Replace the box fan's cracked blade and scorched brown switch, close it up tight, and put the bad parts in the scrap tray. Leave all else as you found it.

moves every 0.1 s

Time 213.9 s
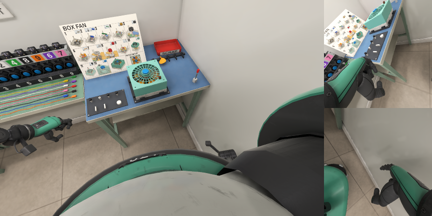C559 R583705267481586453572545552088t517528607i522620617m504641613r491540566l479539560e569592218 L387640299499600500457500410016t517475606i517431608m507456574r490460566l479461559e397576199 E485559

Ri502498502m499496503
Ri501498501m501497502
Ri499499501m502500500
Ri498501499m502501499
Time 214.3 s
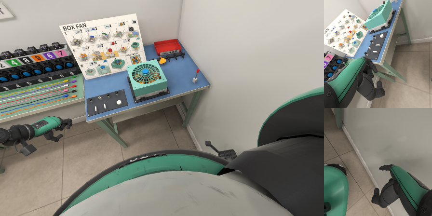C559 R583705267481586453572545552085t517528607i524618619m504638616r491540566l479539560e569592218 L387640299499600500457500410016t517475606i517431608m507456574r490460566l479461559e396576199 E485559

Ri497503499m501502498
Ri497502499m501502498
Rm501502498
Ri499503498
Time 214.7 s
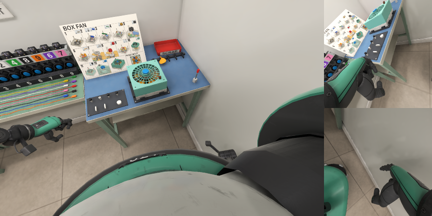C559 R583705267481586453572545552088t517528607i521619618m504641612r491540566l479539560e569592218 L387640299499600500457500410016t517475606i517431608m507456574r490460566l479461559e397576199 E485559

Ri500502499m501498501
Ri502502499m500496503
Ri503502499m499498502
Ri503502499m499498502
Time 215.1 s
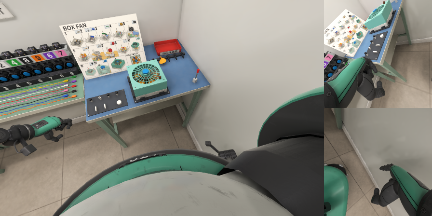C559 R583705267481586453572545552087t518528607i524620618m504640613r491540566l479539560e569592218 L387640299499600500457500410016t517475606i517431608m507456574r490460566l479461559e397576199 E485559

R498498503500497500500i501502499m500498502e505499501 L500494498
R494495509500492500500i499502499m501499502e513498502 L501486496
R491491514500488500500i497502499m501500500e519497504 L502480494
R488489517500485500500m502500499e522496506 L502479493
